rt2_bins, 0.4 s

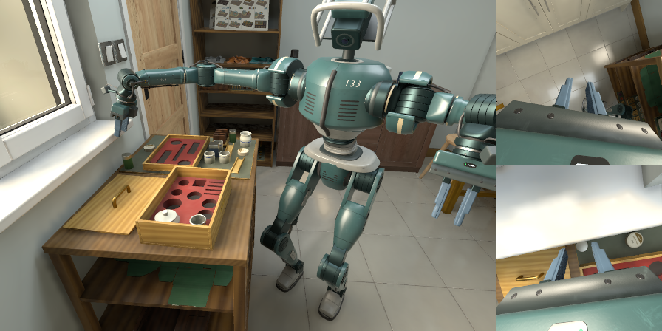R 487 -674 174, 19 -28 -94, -83 -56 0, 46. L 387 378 232, 34 0 -94, -1 -100 -1, 26. Base. Camera 970 324 578, -69 -53 -49, -61 79 1

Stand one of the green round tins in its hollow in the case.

0 128 128 85 128 128 126 149 128 128 128 128 128 128 194 128 128 128
